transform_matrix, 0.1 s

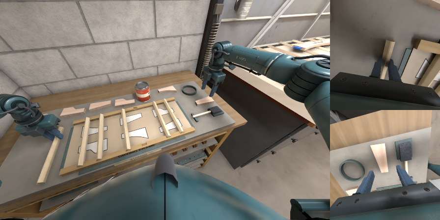R 610 -236 119, 0 0 -100, -93 -36 0, 62. L 373 501 31, 0 0 -100, 32 -95 0, 19. Base. Head 0 46. Camera 110 0 484, 69 0 -72, 0 -100 0
right matrix: 0.360 -0.933 -0.003 0.610 -0.933 -0.360 0.003 -0.236 -0.004 0.002 -1.000 0.119; gripper: 0.062
left matrix: 0.947 0.321 -0.001 0.373 0.321 -0.947 0.000 0.501 -0.001 0.000 -1.000 0.031; gripper: 0.019
base: 0.000 0.000 0.000
head: 0.000 0.803

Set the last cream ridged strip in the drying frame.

right matrix: 0.278 -0.961 0.006 0.625 -0.961 -0.278 0.003 -0.247 -0.001 -0.007 -1.000 0.096
left matrix: 0.947 0.321 0.000 0.373 0.321 -0.947 -0.001 0.501 -0.001 0.001 -1.000 0.032; gripper: 0.000
head: 0.001 0.801
